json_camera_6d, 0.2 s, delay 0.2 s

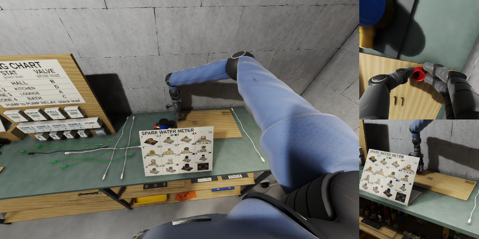R -11 -18 1109, 10 69 71, -18 -69 70, 24, tips 0 -25 177, 15 20 177, -15 23 179. Base. Head -16 46. Camera 824, 0 -69 -72
{"arm": {"position": [-0.011, -0.018, 1.109], "rotation": [-0.978, 0.201, -0.055, -0.181, -0.693, 0.698], "gripper": 0.024, "thumb": [0.000, -0.025, 0.177], "index": [0.015, 0.020, 0.177], "middle": [-0.015, 0.023, 0.179]}, "base": [0.000, 0.000, 0.000], "head": [-0.279, 0.803]}

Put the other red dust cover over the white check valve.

{"arm": {"position": [-0.010, -0.030, 1.096], "rotation": [-0.978, 0.200, -0.055, -0.181, -0.692, 0.698], "gripper": 0.009, "thumb": [0.000, -0.022, 0.176], "index": [0.015, 0.019, 0.178], "middle": [-0.015, 0.018, 0.178]}, "base": [0.000, 0.000, 0.000], "head": [-0.277, 0.803]}
